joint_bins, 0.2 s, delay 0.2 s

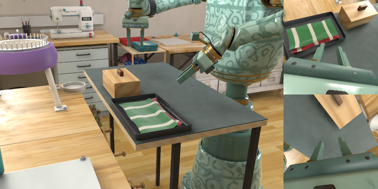R joints 71 32 -63 102 124 -137 51, 458 -154 184, 1 -1 -100, 89 -46 1, 45. L joints 87 68 -117 135 32 -47 -103, 408 192 123, 58 -40 -71, -57 -82 -1, 39. Torso joints 413. Base. Camera 884 1049 427, -33 -87 -35, -94 35 1

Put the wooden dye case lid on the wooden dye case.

done
